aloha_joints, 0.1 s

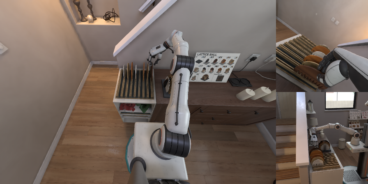R joints 9 59 44 7 103 -138, 765 27 183, 0 5 -100, 0 100 5, 12, tips 21 50 176, 34 83 178, 9 83 178, -14 57 94, -30 55 84. Torso joints 578. Base. Camera 13 158 811, 54 2 -84, 3 -100 0
[0.163, 1.038, 0.764, 0.126, 1.803, -2.407, 0.09, 0.021, 0.050, 0.176, 0.034, 0.083, 0.178, 0.009, 0.083, 0.178, -0.014, 0.057, 0.094, -0.030, 0.055, 0.084, 0.578, 0.000, 0.000, 0.000]

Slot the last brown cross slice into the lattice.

[0.163, 1.042, 0.779, 0.138, 1.780, -2.410, 0.09, 0.021, 0.049, 0.177, 0.034, 0.083, 0.178, 0.009, 0.083, 0.178, -0.014, 0.057, 0.094, -0.030, 0.055, 0.084, 0.578, 0.000, 0.000, 0.000]
